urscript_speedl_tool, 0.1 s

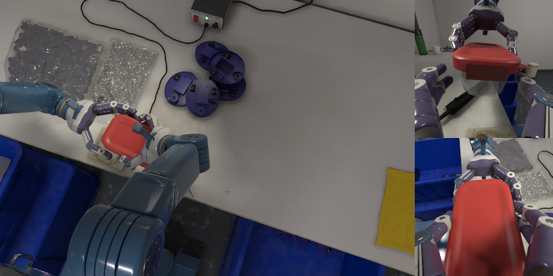R -185 884 280, -66 67 34, 45 -2 89, 89, tips 0 -55 145, 12 53 146, -12 50 147. L -230 916 305, 89 -1 -45, -45 2 -89, 109, tips 0 62 146, 12 -68 145, -12 -60 147. Camera 1062, 0 95 31, 100 0 0

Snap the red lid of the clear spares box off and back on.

speedl(in_tool([-0.005, 0.007, -0.010, 0.00, 0.00, 0.00]), a=5) # right
rq_move(104) # right
set_thumb([0.000, 0.000, 0.000]) # right
set_index([0.000, 0.000, 0.000]) # right
set_middle([0.000, 0.000, 0.000]) # right
speedl(in_tool([-0.008, 0.003, -0.214, 0.00, 0.00, 0.00]), a=5) # left
rq_move(22) # left
set_thumb([0.000, 0.000, 0.000]) # left
set_index([0.000, 0.071, 0.025]) # left
set_middle([0.000, 0.000, 0.000]) # left
